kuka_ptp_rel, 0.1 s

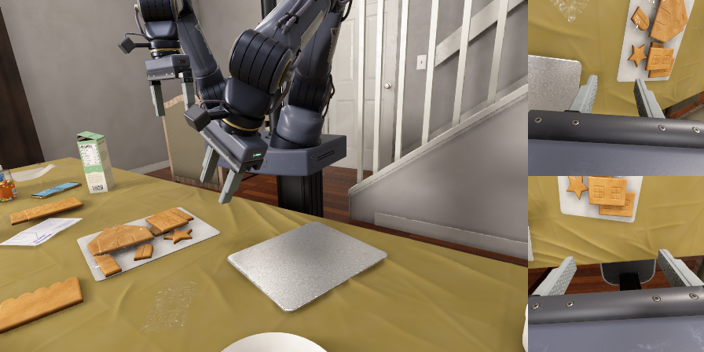R joints -39 41 1 78 -16 75 46, 441 63 261, 0 0 -100, 0 -100 0, 110. L joints 24 41 6 74 7 66 -29, 545 305 145, 5 -50 -87, -11 -87 49, 49. Torso joints 478. Camera 883 708 312, -72 -63 -29, -63 77 -7

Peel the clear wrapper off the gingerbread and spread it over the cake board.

L: PTP_REL {A1 -0.31, A2 5.46, A3 1.11, A4 -6.89, A5 1.45, A6 2.55, A7 0.06}
L: GRIP(38.8)
